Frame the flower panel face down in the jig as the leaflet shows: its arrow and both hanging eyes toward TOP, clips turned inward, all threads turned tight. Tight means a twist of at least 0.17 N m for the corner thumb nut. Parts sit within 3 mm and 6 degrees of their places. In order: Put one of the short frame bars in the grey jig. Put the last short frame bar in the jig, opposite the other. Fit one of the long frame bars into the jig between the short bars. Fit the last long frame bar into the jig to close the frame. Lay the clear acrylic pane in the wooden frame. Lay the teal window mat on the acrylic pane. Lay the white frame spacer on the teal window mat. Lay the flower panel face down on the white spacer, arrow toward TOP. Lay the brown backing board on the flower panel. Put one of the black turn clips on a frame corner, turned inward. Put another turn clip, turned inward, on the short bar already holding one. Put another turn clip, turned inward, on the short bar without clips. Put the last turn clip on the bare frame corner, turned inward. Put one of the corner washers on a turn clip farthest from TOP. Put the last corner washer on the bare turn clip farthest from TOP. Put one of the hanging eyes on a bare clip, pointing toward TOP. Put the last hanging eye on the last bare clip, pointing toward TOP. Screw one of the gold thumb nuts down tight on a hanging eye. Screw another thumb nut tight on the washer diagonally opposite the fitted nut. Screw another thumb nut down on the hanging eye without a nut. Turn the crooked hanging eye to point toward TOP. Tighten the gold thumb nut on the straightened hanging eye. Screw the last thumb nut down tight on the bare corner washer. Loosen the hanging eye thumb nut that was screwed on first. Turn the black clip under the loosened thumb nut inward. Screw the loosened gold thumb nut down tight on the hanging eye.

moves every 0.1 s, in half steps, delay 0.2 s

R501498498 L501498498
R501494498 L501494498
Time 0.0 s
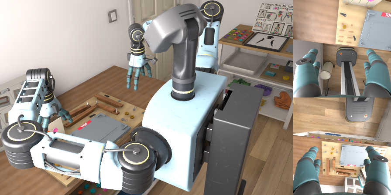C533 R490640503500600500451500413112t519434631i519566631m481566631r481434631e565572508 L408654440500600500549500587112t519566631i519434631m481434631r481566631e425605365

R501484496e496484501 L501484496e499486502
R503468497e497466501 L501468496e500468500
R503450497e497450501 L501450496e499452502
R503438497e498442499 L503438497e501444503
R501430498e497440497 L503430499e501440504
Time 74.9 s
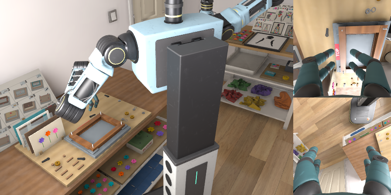C533 R577619585500600500410500457112t519434631i519566631m481566631r481434631e634557534 L420687523499600501576501435035t519526631i519474631m481474631r481525630e425637446

R499498497 L456492498500602500500t500497501i500504501m500504501r500497501
L449490500500614500500t500497501i500503501m500503501r500497501
L446490499498620499500t500496500m500504500
L446490499498622499500t500496500i500503500r500497500
L444488498500622500500t500487495i500519492m500520492r500481492
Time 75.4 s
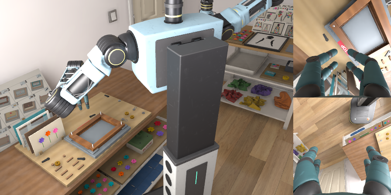C533 R577619585500600500410500457112t519434631i519566631m481566631r481434631e634557534 L412686523500600501518501402021t519519631i519482631m481482631r481519631e418629446

L443488500500622500500t500498500i500502500m500502500r500498500
L443488500500624500500t500494498i500510496m500510496r500490496
L445490501500624500500t500504502i500493503m500493503r500507503
L445490501500622500500m500494502
L446490499502622501500
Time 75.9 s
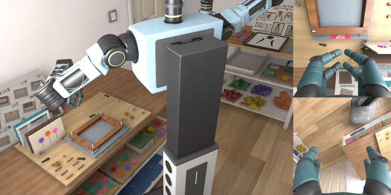C533 R577619585500600500410500457112t519434631i519566631m481566631r481434631e634557534 L400683523500600500432500427003t519511629i519492628m481492628r481509628e411621448

L446488499501622503500
L444488496501622503500
L443490494499618502500
L441490482499606502500
L436492464500586500500
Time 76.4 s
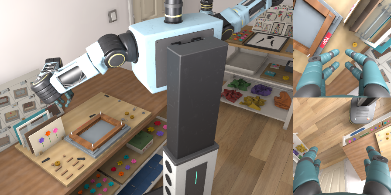C533 R577619585500600500410500457112t519434631i519566631m481566631r481434631e634557534 L387681523500600500401500511013t519515631i519486631m481485631r481515631e408616450

L427494440502562501500
L422496413502536501500
L418496397
L421498394
L432498408
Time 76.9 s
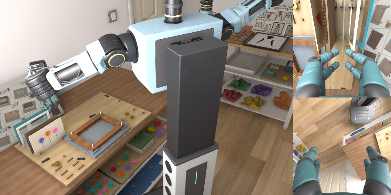C533 R577619585500600500410500457112t519434631i519566631m481566631r481434631e634557534 L372680512501600500419500559013t519515631i519486631m481485631r481515631e406609447

L449498432499500502500
L468498458
L486498479
hold
hold
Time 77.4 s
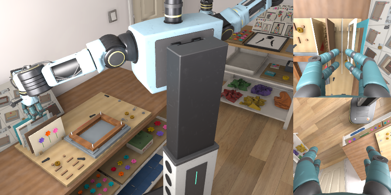C533 R577619585500600500410500457112t519434631i519566631m481566631r481434631e634557534 L360680496500600500420500560013t519515631i519486631m481485631r481515631e405601439

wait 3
L504498499
hold
hold
L503500499
hold
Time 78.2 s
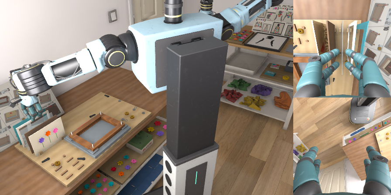C533 R577619585500600500410500457112t519434631i519566631m481566631r481434631e634557534 L360680495500600500420500560013t519515631i519486631m481485631r481515631e405600439

hold
L503504499
L503510499
L503520499
L500528500
L500532500
L502534501500502500500
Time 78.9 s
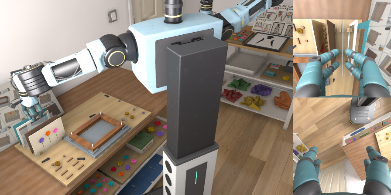C533 R577619585500600500410500457112t519434631i519566631m481566631r481434631e634557534 L360682496500600500420500560013t519515631i519486631m481485631r481515631e405601439

L501526498
L501518498
hold
L503502499
hold
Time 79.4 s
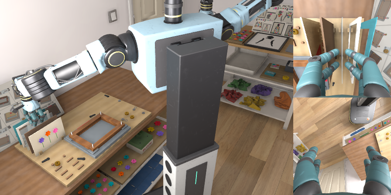C533 R577619585500600500410500457112t519434631i519566631m481566631r481434631e634557534 L360689496500600500420500561013t519515631i519486631m481485631r481515631e406606441

Lt500496500i500504500m500504500r500496500
hold
Li500504500r500496500
Lt500496500i500504500m500504500r500496500
Lt500496500i500504500m500504500r500496500
Lt500496500i500504500m500504500r500496500
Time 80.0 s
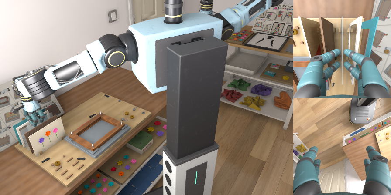C533 R577619585500600500410500457112t519434631i519566631m481566631r481434631e634557534 L360689496500600500420500561006t519511631i519489631m481489631r481512631e406606441

Lt500496500i500505500m500504500r500496500
Lt500501500i500499500m500504500r500498500
Lt500494497i500511495m500510495r500490495
Lt500486492i500522487m500521488r500479487
Lt500480488i500530480m500528480r500470480
Lt500481489i500528481m500527482r500472481
Lt500482490
